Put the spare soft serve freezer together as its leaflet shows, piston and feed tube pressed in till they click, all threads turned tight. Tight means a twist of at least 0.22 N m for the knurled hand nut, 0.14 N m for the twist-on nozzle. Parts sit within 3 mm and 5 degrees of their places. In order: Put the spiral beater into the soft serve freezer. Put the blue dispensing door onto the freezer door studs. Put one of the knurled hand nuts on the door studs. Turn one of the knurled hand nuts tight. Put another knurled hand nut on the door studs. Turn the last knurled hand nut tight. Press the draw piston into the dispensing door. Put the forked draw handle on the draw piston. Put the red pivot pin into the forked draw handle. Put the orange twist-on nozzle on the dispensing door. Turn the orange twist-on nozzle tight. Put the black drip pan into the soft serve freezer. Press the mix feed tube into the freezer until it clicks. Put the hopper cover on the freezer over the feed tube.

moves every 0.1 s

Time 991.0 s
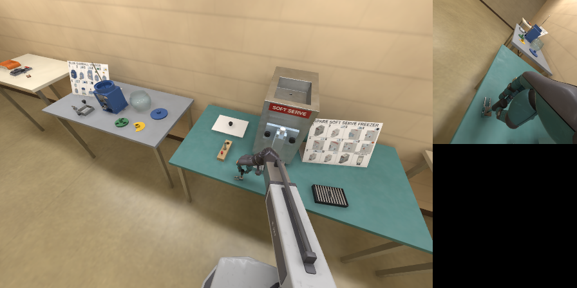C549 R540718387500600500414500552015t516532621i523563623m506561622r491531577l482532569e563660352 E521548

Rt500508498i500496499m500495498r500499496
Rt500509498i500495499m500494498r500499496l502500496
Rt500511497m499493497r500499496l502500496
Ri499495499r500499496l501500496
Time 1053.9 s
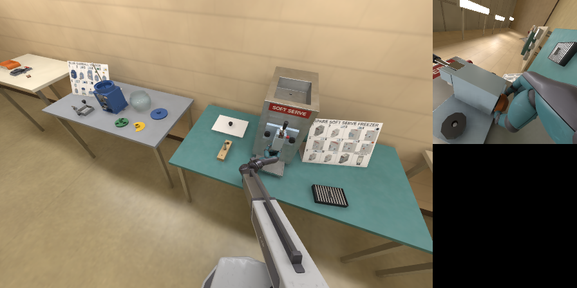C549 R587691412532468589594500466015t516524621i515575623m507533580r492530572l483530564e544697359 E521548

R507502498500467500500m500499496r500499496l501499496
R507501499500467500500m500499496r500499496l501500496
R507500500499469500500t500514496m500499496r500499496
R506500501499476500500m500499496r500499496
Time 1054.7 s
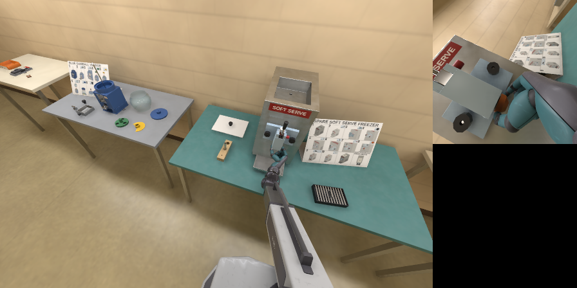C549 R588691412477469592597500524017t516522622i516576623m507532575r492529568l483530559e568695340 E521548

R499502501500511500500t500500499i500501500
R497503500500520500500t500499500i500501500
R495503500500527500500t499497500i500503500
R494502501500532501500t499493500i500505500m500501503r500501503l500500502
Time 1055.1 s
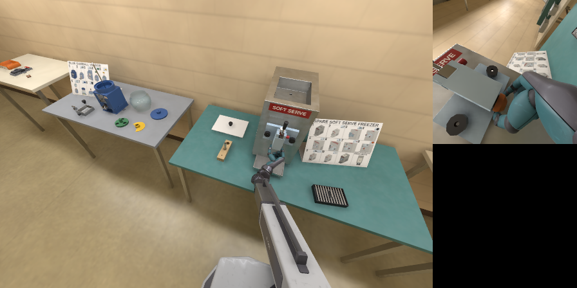C549 R588692412506469595600499493021t516520622i516578623m507533577r492529569l483530560e558696345 E521548

R493501503500535501500m500502507l500501505
R494500504500536501500i499501500m500503508r499500503
R494499505500536500500m500502506r499502506l499501506
R496499505500534500500
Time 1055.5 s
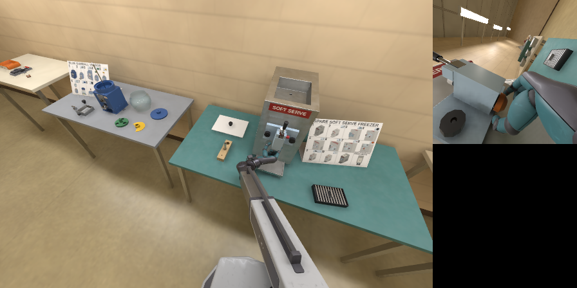C549 R587691412546469583587499451028t516515621i515581623m507535584r492530574l483531565e541698364 E521548

R497498505500531501500m500501502r500501503l500500504
R499498505500524501500r500501502l500501504
R501499503500516501500r500500501l500501502
R501500501500508500500
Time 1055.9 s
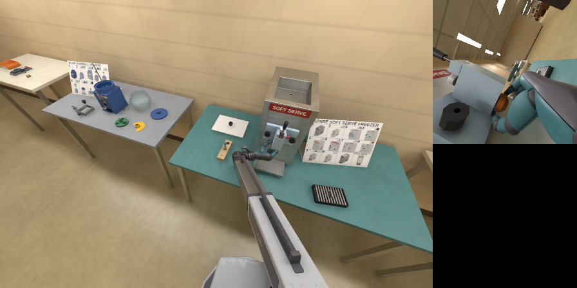C549 R587691413572469562565500424028t515515621i515581623m507536586r492531578l482532570e535698381 E521548

Rl500501501
R501500501501501500500t499499501
hold
hold
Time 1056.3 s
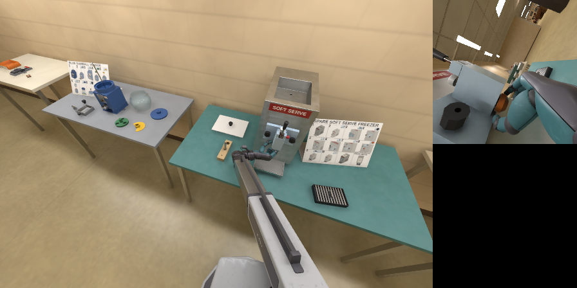C549 R586691413573469561564500423028t515516622i515581623m507536586r492531578l482532570e535698383 E521548

R502500500499498500500t500499501i500502500
R503499500499496500500t500503500i500499500
R503499500500496501500t500506500i500495500
R502500500500496501500t500509500i500492500
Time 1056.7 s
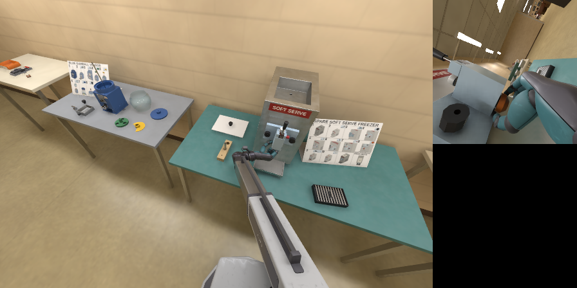C549 R587690413570469564567500426025t515518622i515579623m507536586r492531578l482532570e536697380 E521548

R501500499500495500500i500492500
R501500499500492500500t500496500i500503500
R501501498500486500500t501499499i501498500m500499498r500500498l501500499
R503501497500480500500t501506497i501491499m500498496r500499496l501499496
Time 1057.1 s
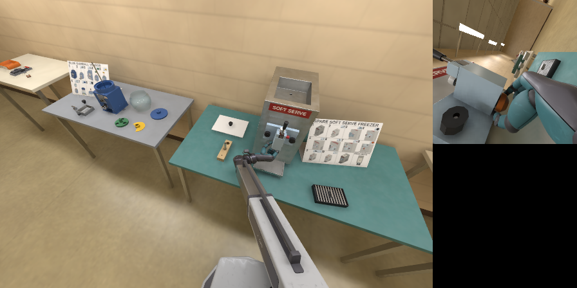C549 R587691413559469574578500438021t515521622i515578623m507536585r492531577l482532569e537697374 E521548

R505501496500474500500t501511497i501487499m500498496r500499496l502499496
R506501496500469500500i501488499m500498496r500499496l502499496
R506501497500467500500t500514497i501483498m500498496r500499496l502500496
R507502497500467500500t501514497m500499496r500499496l501499496
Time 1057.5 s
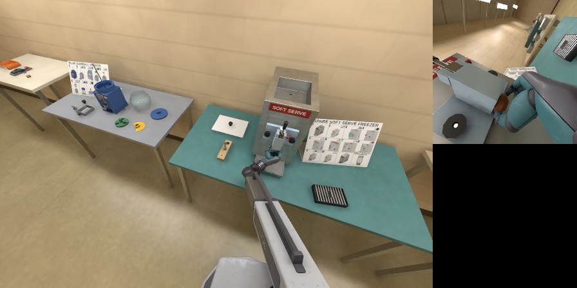C549 R587691412522468592597500477015t516524621i515575623m507533580r492530573l484531564e547696355 E521548

R507501498500468500500m500499496r500499496l501499496
R508500500499469500500m500499496r500499496l500499496
R507500501499475500500m500499496r500499496
R505500501499482500500t501511498i502488499
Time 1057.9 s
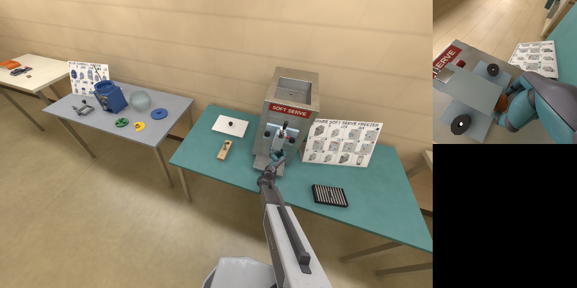C549 R588691412485469594599500516015t515523622i515574623m507532575r492529568l483530559e564696342 E521548

R503499501499488500500t500504499i500497500m500500501r500500501l500500501
R502500501t500501500i500501500m500501503r500501502l500500502
R501501501500502500500t500500499i499501500
R499502501501510500500t500500499i500501500
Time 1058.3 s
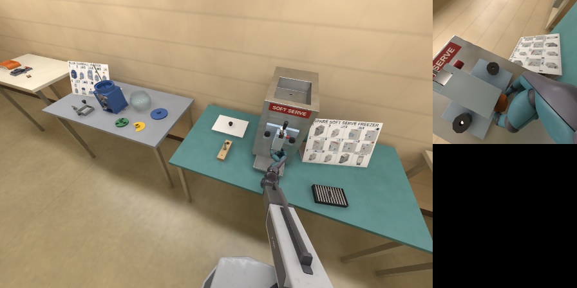C549 R588691412479469593597500522018t515522622i515576623m507533577r492529570l483530560e568695340 E521548

R497502500500519500500i500501500
R495503500500527500500t500498500i500503500
R494502501500532500500t500492501i500506500m500501503r500500502l500500503
R494501503500535501500i500504500r499501503
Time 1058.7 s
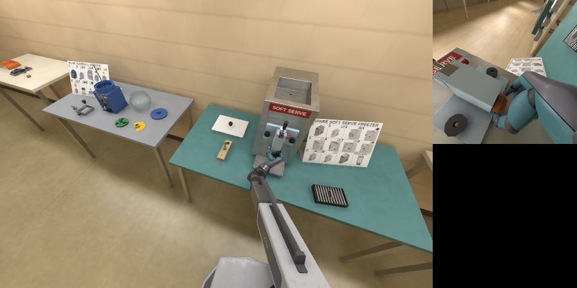C549 R587691412517469594598499482025t516517622i515581623m507533579r492529572l483530562e554697348 E521548

R494500504500536501500m499502505r499500504l499502505
R494499505500536501500t499498500i500499500m499502504r500501503l499502505
R496499505500534501500i500499500r500501503l500501504
R497499505500531501500m500501503r500501503l500501504
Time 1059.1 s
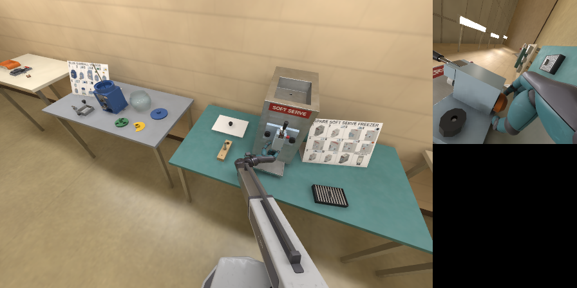C549 R587691413559469575579500438029t515514622i515581623m506535584r492531576l482531567e539697369 E521548

R499498505500525500500
R501499504500517500500m500501502l500501502
R501499502500509500500m500501502l500501502
hold
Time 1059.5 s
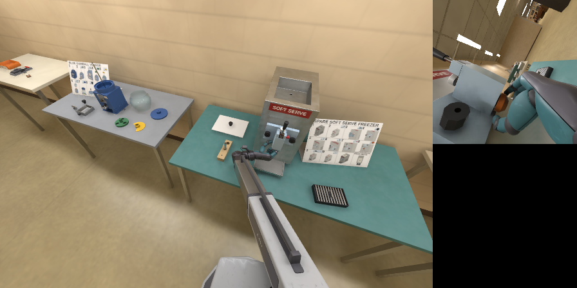C549 R587691413573469561564500423029t515515622i515581623m506536586r491531578l482532570e535698382 E521548

hold
Rl500500501
Rt501499501
R502500501500499501500t501503501i500497500
R503499500500497501500t500506500i500493500
R503499500500496500500t500508500i500490500
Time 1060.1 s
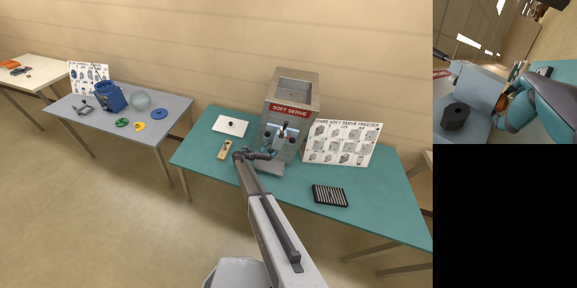C549 R587690413572469563566500425024t515518622i515578623m506536587r491531578l482532570e535697381 E521548

R502500500500495500500t500499499i500500499
R501501500500494500500t500502499i500497500m500499497r500500497l501500498
R501500499500493500500t501507498i501490499m500498496r500499496l501499496
R502501498500487500500t501510498i501487499m500498496r500499496l502499496
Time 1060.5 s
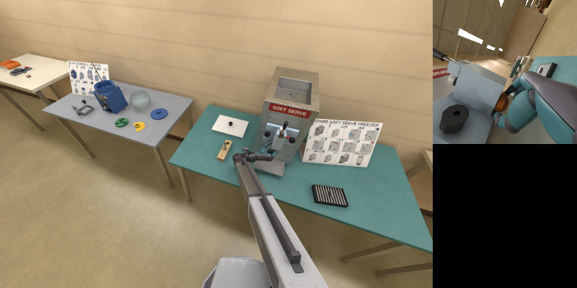C549 R587690413566469568572500430018t515523621i515577623m506536584r492531576l482532568e536697377 E521548

R503501497500480500500t501513497i502483498m500498496r500499496l502499496
R504501496500474500500i502483498m500498496r500499496l502500496
R505501496500469500500m500499496r500499496l501499496
R506501497500467500500t501513497i501484498m500499496r500499496l501499496
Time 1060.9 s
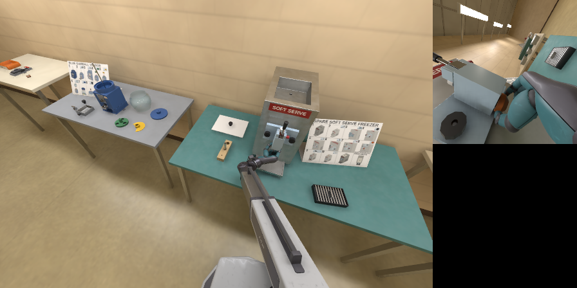C549 R587691412538468587591500459015t516524621i516575623m506533580r492529572l484531563e544697360 E521548

R507502497500466500500m500499496r500499496l500499496
R508501498500467500500m500499496r500499496
R508500499499469500500m500499496r500499496
R506500500499475500500i501485498m500499496r500500496l500501499
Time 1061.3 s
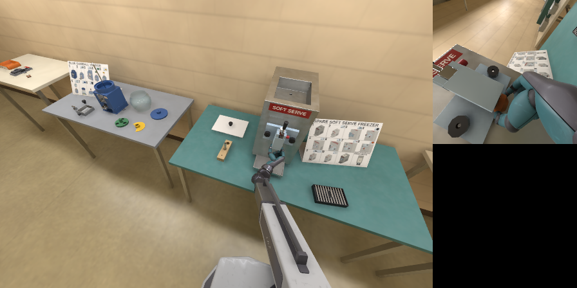C549 R588691412495468595600500505015t515523622i516574623m507532575r492528568l483530559e560696344 E521548

R505499501499482500500t501511498i501489499r500500498
R504500501499488500500t500504499i500497500m500500501r500500501l500500501
R502500501t501500500i500501500m500501503l500499501
R501501501500502500500i500501500
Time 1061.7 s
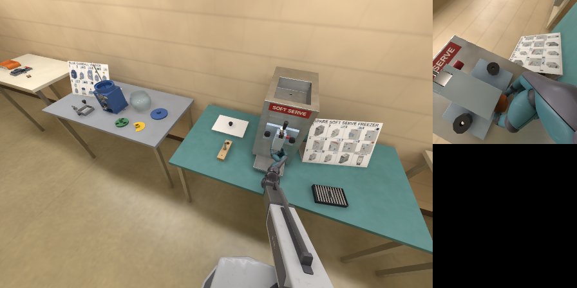C549 R588691412478469592597500524016t515522622i515575623m507532574r492528568l483530558e568695340 E521548

R499502500500510500500t500500499i500501500
R497503500500519500500i500501500
R495503500500527500500t499498500i500503500
R494502501500532500500t499493501i500506500m500501503r500501503l500500502
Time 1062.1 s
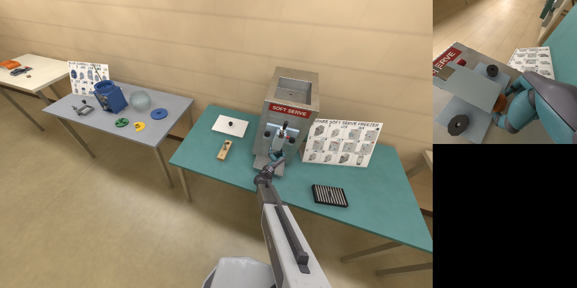C549 R588691412500469595600500500019t516521621i515577623m507533575r492528568l483530558e558696345 E521548

R493501503500534501500t500493501m500500505r500502505l500501507
R494500504500535501500t500495500i500502500m500500506r499502507l500501507
R495499505500536501500m500501505r500501503l500501506
R496499505500535501500r500501503
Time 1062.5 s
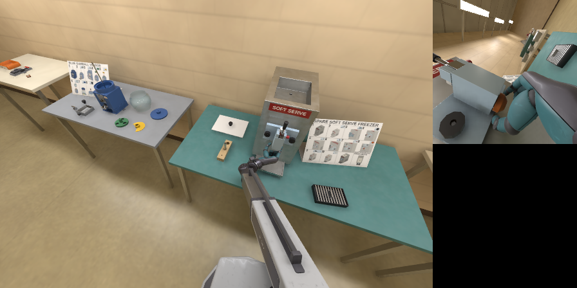C549 R587691412545469584588500452028t515514622i516581623m507533581r492530575l483530565e541697363 E521548

R497498505500531501500m500501503r500501503l500501503
R499498505500524500500m500501503
R501499503500517500500m500501503l500501502
R501499502500509500500m500501502l500501502
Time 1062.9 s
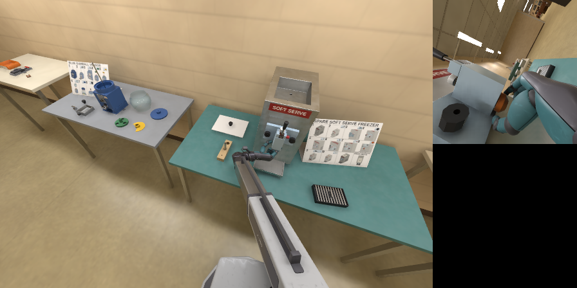C549 R587691413571469563566500425028t515515622i516581623m507534585r492531578l483531568e535698381 E521548

Rm500502501l500501502
Rm500502501
Rt500498501
Rt500499501i500502500
R502500501501499501500t500503501i500499500l500500501
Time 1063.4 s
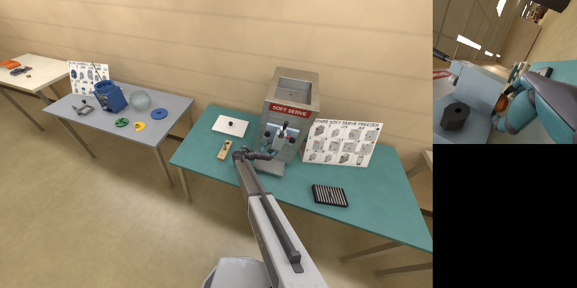C549 R587690413573469561564500423028t515516622i516581623m507536586r492531578l482532570e535698382 E521548

R502500501501497501500t500506500i500495500
R503499500500496500500t500508500i500491500
R502500499500495500500i500491500
R501500499500494500500t500496500i500502500
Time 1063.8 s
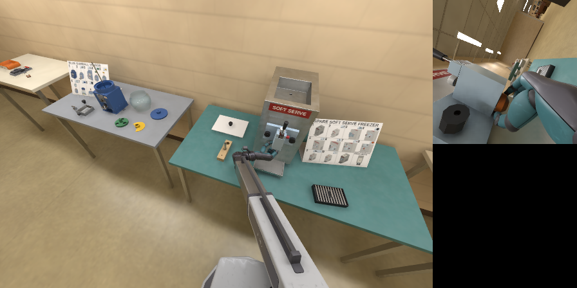C549 R587690413570469565568500427019t515523622i515576623m507537587r492531578l482532570e536697380 E521548

R501500500500493500500t500500499i500498500m500499498r500500497l500500499
R502501499500487500500t501507497i501491499m500498496r500499496l501499497
R503501497500480500500t501511497i501488499m500498496r500499496l502499496
R504501496500473500500t501510497i501486498m500498496r500499496l502499496
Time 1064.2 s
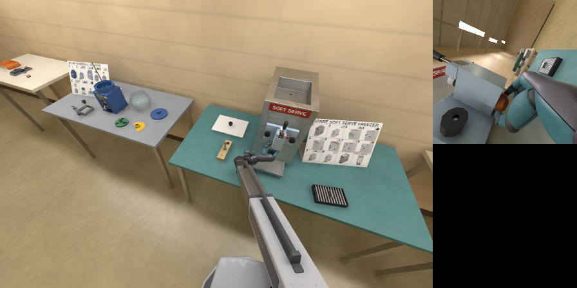C549 R587690413556469577581500441016t516524621i516576623m507535583r492531575l483531567e539697370 E521548

R505501496500469500500t501514497i501481497m500498496r500499496l502499496
R506501496500468500500m500499496r500499496l501499496
R507502497500467500500t501514497m500499496r500499496l501499496
R508501498500467500500t501515497i502483498m500499496r500499496
